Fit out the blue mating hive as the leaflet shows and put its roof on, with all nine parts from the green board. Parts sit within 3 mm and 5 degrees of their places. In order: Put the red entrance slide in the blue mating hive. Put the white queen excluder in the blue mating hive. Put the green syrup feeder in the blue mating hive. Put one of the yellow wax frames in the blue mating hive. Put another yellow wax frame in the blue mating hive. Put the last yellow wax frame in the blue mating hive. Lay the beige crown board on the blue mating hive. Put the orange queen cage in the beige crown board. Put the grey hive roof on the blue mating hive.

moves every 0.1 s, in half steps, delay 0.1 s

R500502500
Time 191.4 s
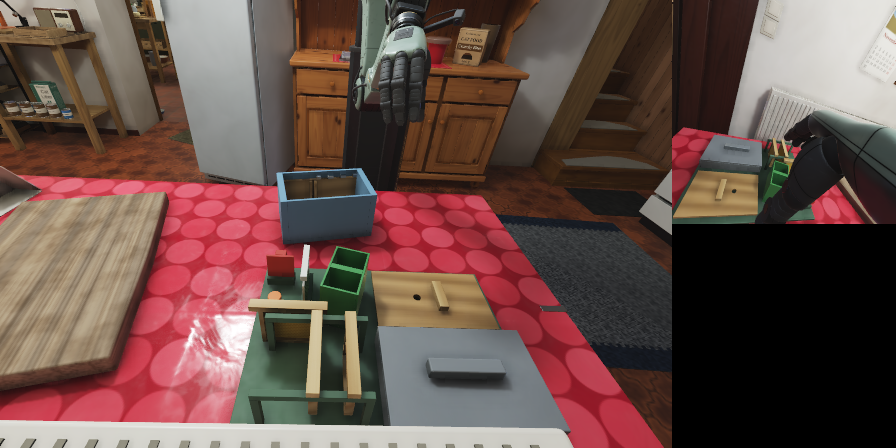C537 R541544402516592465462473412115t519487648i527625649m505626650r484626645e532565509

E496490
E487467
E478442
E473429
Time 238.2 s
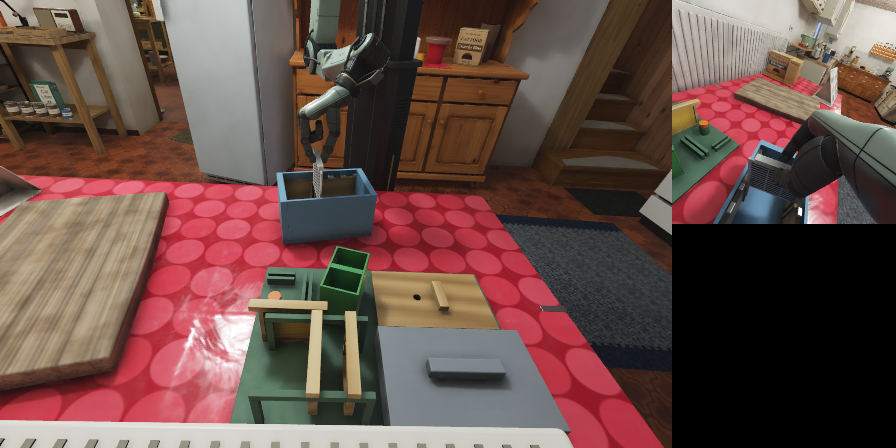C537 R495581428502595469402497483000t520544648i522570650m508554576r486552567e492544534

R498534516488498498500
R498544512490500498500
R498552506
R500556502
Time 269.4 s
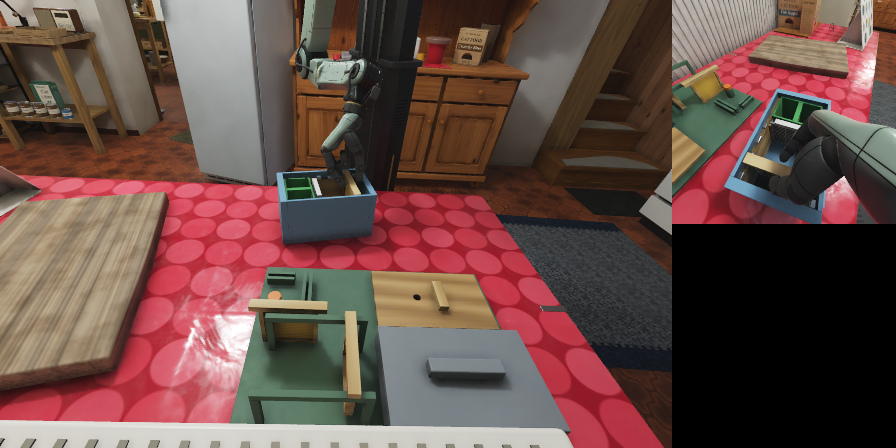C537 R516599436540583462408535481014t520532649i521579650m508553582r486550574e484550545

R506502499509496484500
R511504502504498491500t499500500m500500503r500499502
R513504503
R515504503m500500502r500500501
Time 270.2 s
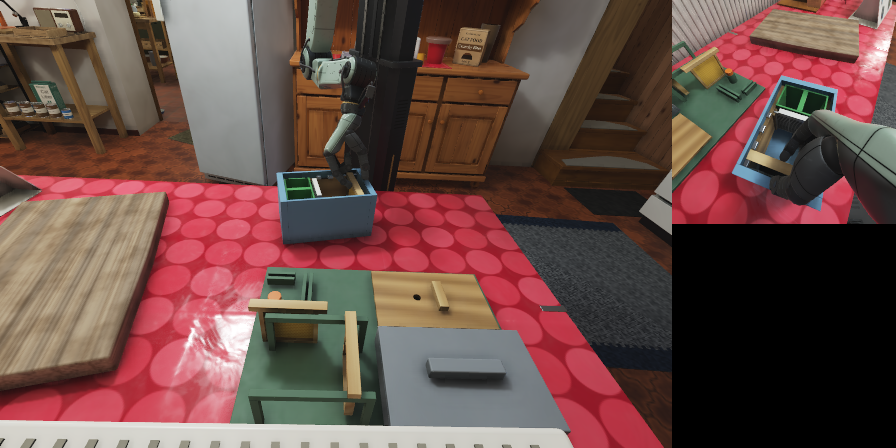C537 R520599436549581467413545481015t519532649i521580650m508553589r486549580e488551545

R489486498499500506500
R495480497499500513500
R502478500497500515500
R502482500496500511500
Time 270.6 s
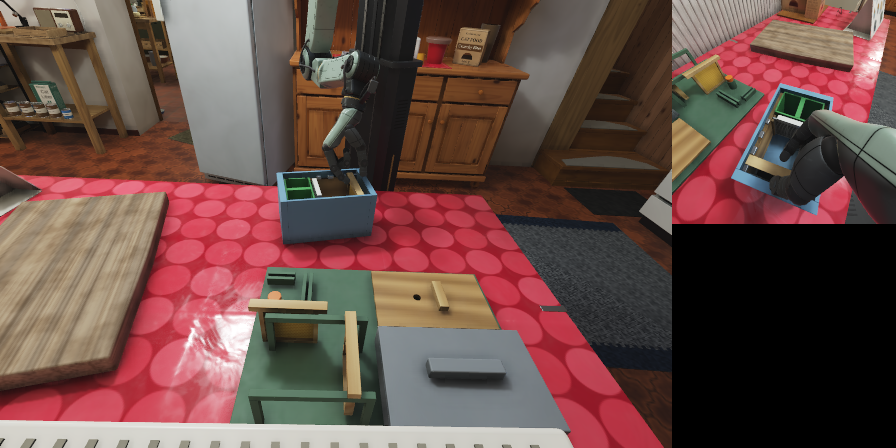C537 R518595436544583466410539480014t519532649i521579650m508552589r486549580e487551544

R502490500497500507500
R500496500
R500500500500500502500
hold
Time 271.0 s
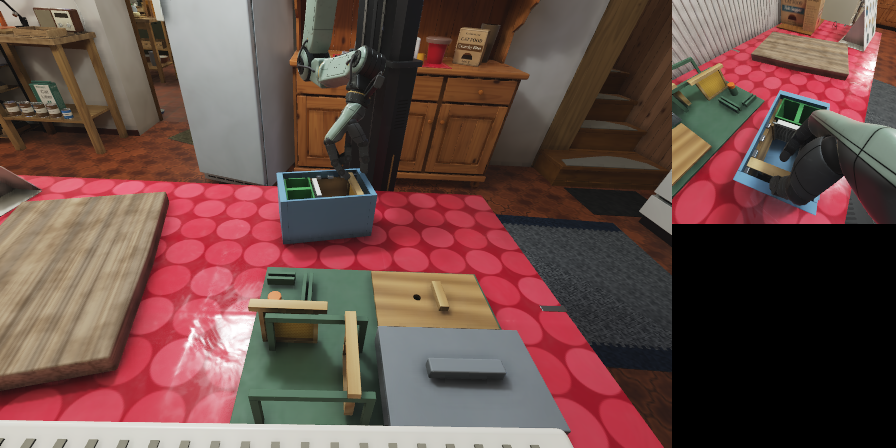C537 R518593436540585465408535480014t519532649i521579650m508552589r486549580e486552542

hold
R497482495498498500500
R492462481497492503500
R481470447491478506500
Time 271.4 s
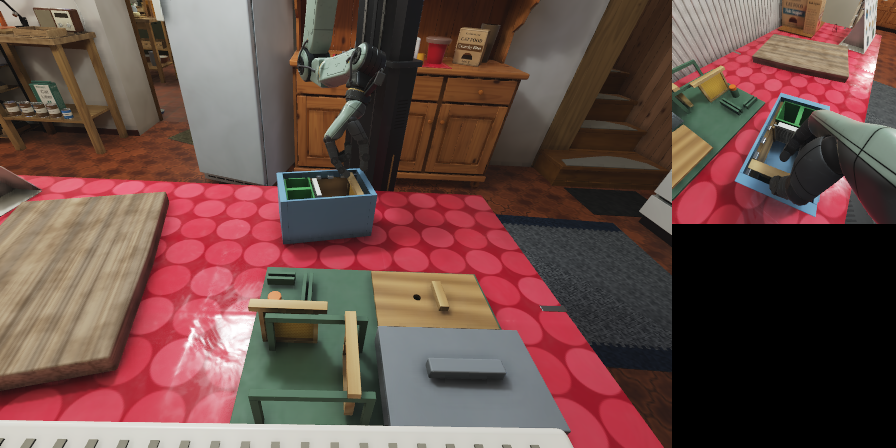C537 R518590435539585465408534478014t519532649i521579650m508552589r486549580e486552542

R469488413484466512500
R461502394481460514500
R458508388479458515500
R457510393477458515500
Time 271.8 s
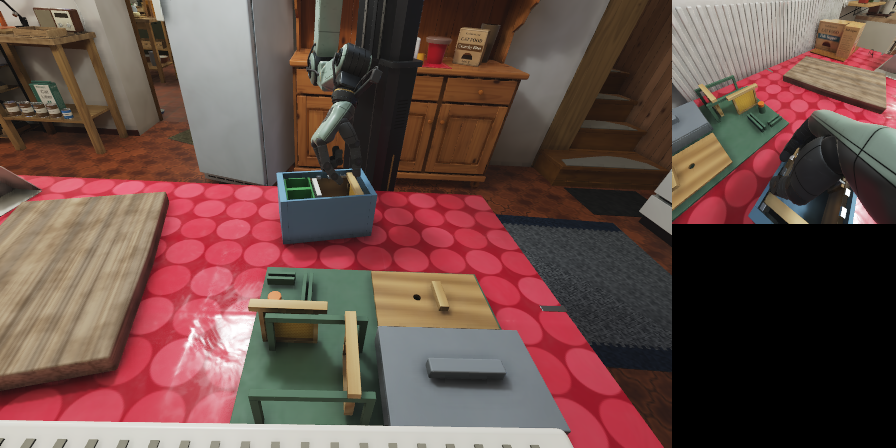C537 R511587416542584467416523452014t519532649i521579650m508552589r486549580e494554537

R458510399477460515500
R460510400478462513500
R462510400478464513500
R461510402479464515500
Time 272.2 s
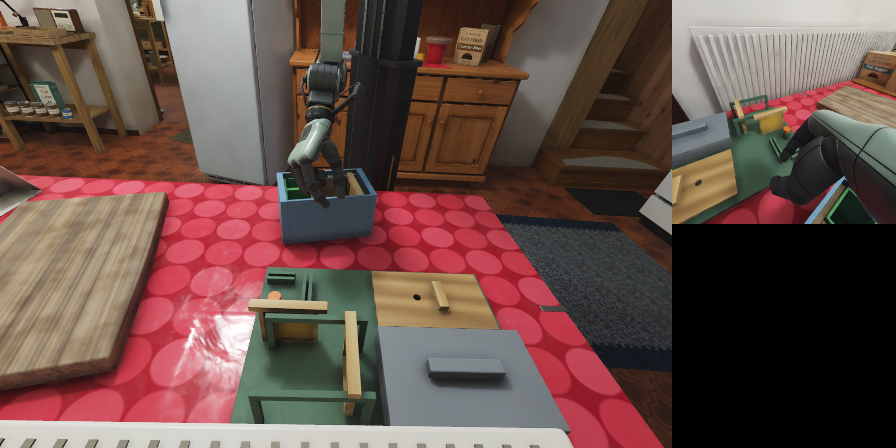C537 R503589393544583467434506425014t519532649i521579650m508552589r486549580e500556524

R464510406481464514500
R464510407480466512500
R464508409480466512500
R465508411482466512500
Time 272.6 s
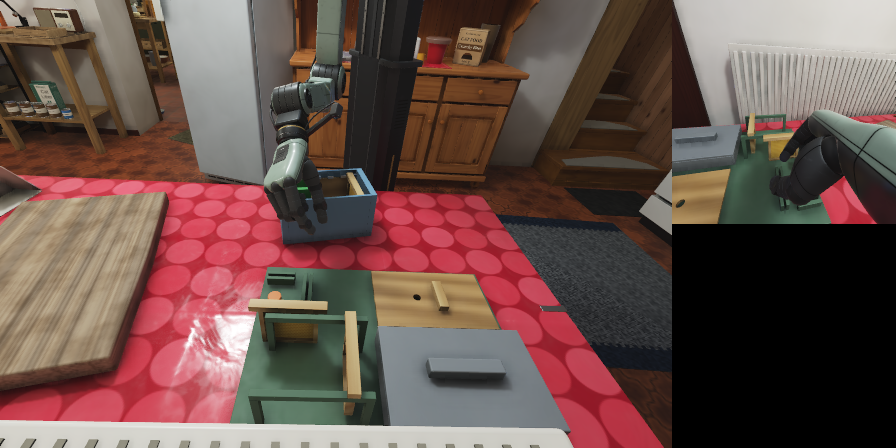C537 R495591373545583468457489410014t519532649i521579650m508552589r486549580e498556506

R467510411482468510500
R468510415482470510500
R469508423484472512500
R472506428486472511500
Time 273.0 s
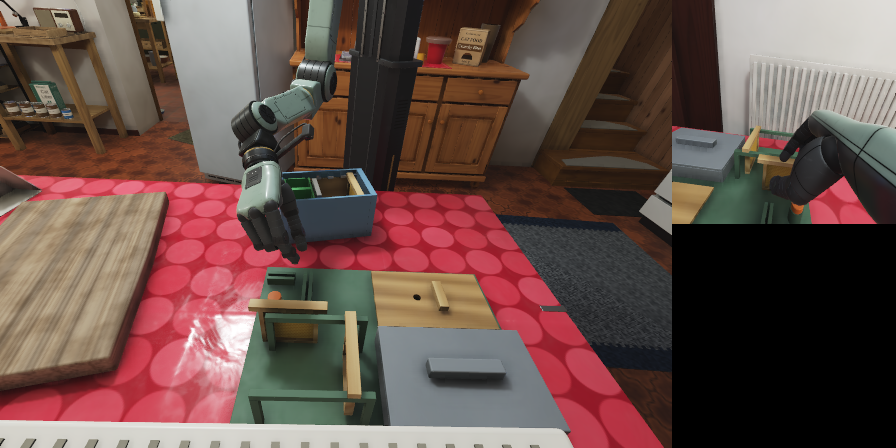C537 R488592354546583468482474405014t519532649i521579650m508552589r486549580e490552485

R479506439488476509500
R482506453491482506500
R490506473495490503500
R498502490
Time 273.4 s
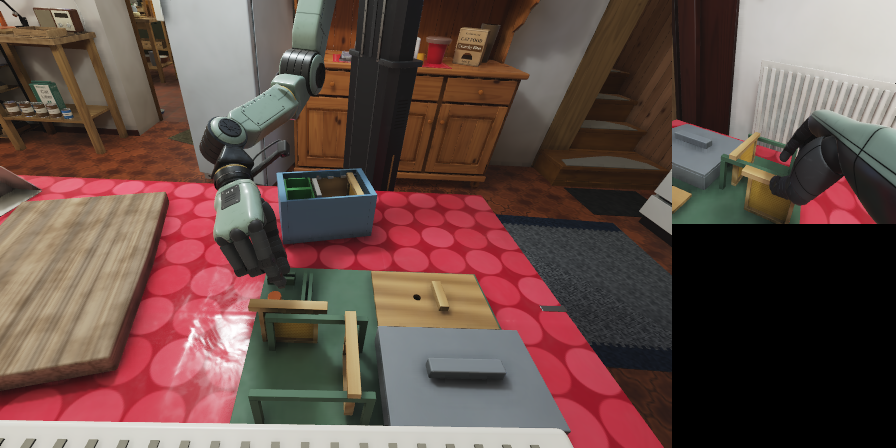C537 R483593342547583469499466406014t519532649i521579650m508552589r486549580e482544467

hold
hold
R503516495
R506528491
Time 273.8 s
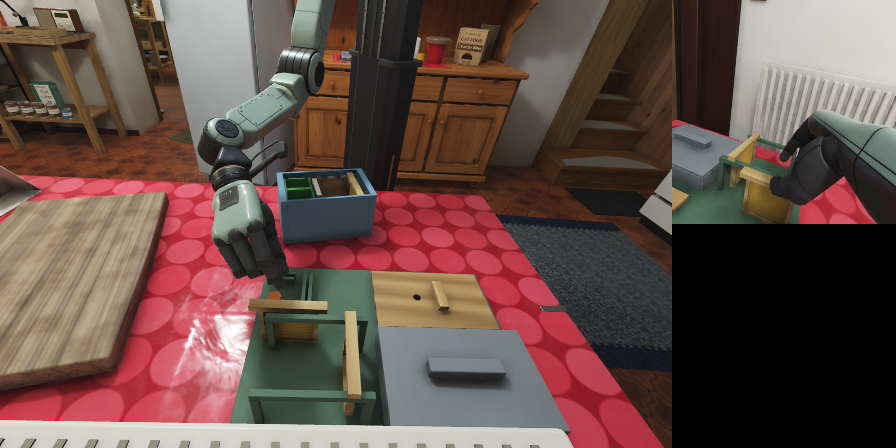C537 R483593341547583469499465406014t519532649i521579650m508552589r486549580e482543466

R508532488
R506532489
R506530491
R506532491
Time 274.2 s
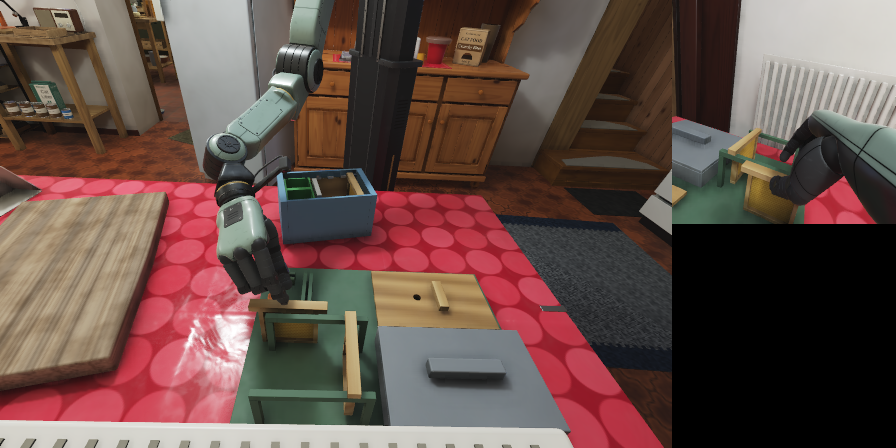C537 R485599339547583469499465406014t519532649i521579650m508552589r486549580e481541462

R506530489
R504524491
R503516495
hold
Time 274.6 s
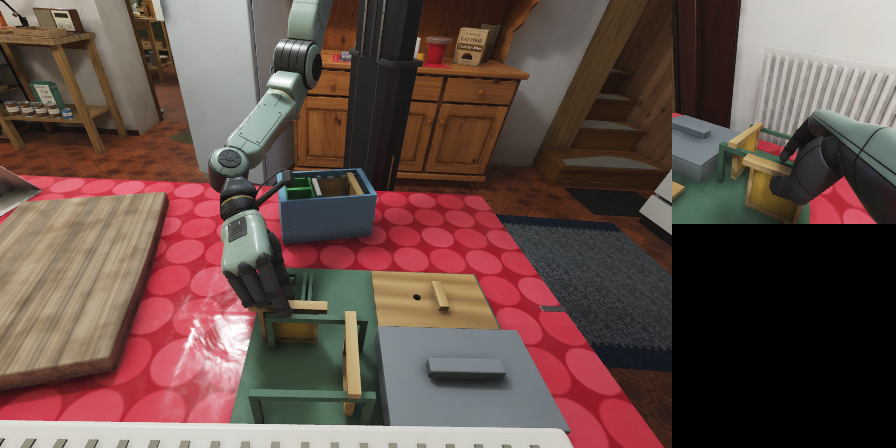C537 R486605337547583469499465406014t519532649i521579650m508552589r486549580e480537457

hold
Rt500502500
Rt500505500i500496500
Rt500505500
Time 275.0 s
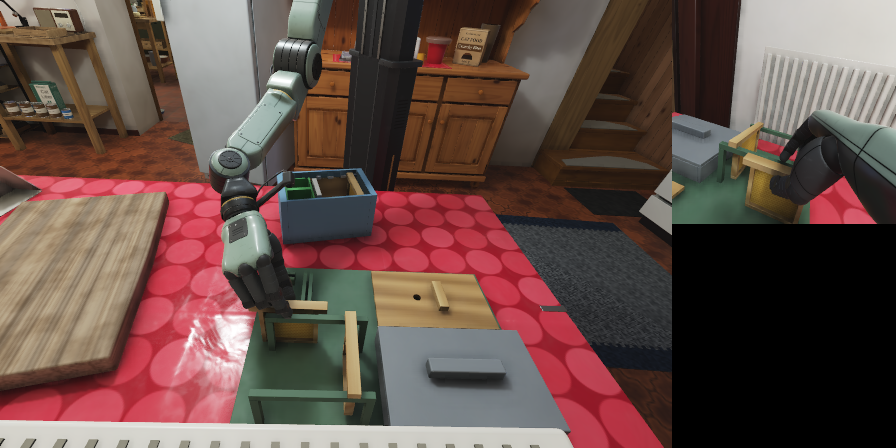C537 R486605337547583469499465406013t519534649i521579650m508552589r486549580e480537457

Rt500505500i500496500
Rt500504500i500496500
Rt500504500i501496500
Rt500502500i500499500
